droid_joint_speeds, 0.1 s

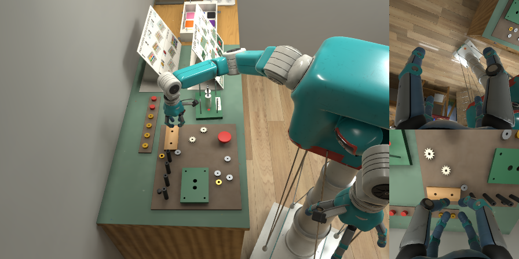R joints -38 44 44 106 59 -98 -12, 99 -652 181, -1 0 -100, 97 -26 -1, 26, tips 0 -20 123, 19 0 123, 0 20 123, -19 0 123. L joints 106 25 -65 79 -74 102 -11, 418 -6 507, 0 0 -100, 0 -100 0, 126, tips 0 73 123, 73 0 123, 0 -73 123, -73 0 123. Torso joints 664. Base. Camera 782 -120 1165, -53 -35 -77, -48 87 -6

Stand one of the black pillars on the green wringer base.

[0.61, 0.20, -0.53, -0.39, -0.19, 0.08, 0.22, 0.79, 0.000, 0.000, 0.000, 0.000, 0.000, 0.000, 0.000, 0.000, 0.000, 0.000, 0.000, 0.000, -0.01, 0.01, 0.00, 0.01, 0.00, 0.00, 0.00, 0.00, 0.000, 0.000, 0.000, 0.000, 0.000, 0.000, 0.000, 0.000, 0.000, 0.000, 0.000, 0.000, 0.002, 0.000, 0.000, 0.00]
